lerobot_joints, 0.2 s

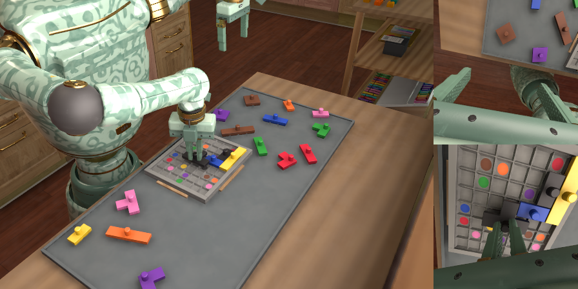R joints 106 11 -107 103 -114 87 -52, 426 3 852, -1 0 -100, 89 46 -1, 12. L joints 118 87 -81 137 159 -134 103, 321 351 1022, 0 0 -100, 0 -100 0, 110. Torso joints 248. Base. Camera 929 -578 1491, -47 63 -62, 82 57 -3
{"right_j1.pos": 106.3, "right_j2.pos": 10.9, "right_j3.pos": -106.9, "right_j4.pos": 103.0, "right_j5.pos": -114.1, "right_j6.pos": 87.2, "right_j7.pos": -51.9, "right_grip.pos": 11, "left_j1.pos": 117.8, "left_j2.pos": 87.5, "left_j3.pos": -81.4, "left_j4.pos": 137.4, "left_j5.pos": 159.0, "left_j6.pos": -134.3, "left_j7.pos": 102.6, "left_grip.pos": 100, "t1.pos": 248.2, "forward.pos": 0.0, "left.pos": 0.0, "turn_left.pos": 0.0}

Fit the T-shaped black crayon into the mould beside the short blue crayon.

{"right_j1.pos": 105.7, "right_j2.pos": 10.7, "right_j3.pos": -107.3, "right_j4.pos": 102.4, "right_j5.pos": -114.5, "right_j6.pos": 86.7, "right_j7.pos": -52.0, "right_grip.pos": 9, "left_j1.pos": 117.8, "left_j2.pos": 87.5, "left_j3.pos": -81.4, "left_j4.pos": 137.4, "left_j5.pos": 159.0, "left_j6.pos": -134.3, "left_j7.pos": 102.5, "left_grip.pos": 100, "t1.pos": 248.2, "forward.pos": 0.0, "left.pos": -0.1, "turn_left.pos": 0.0}
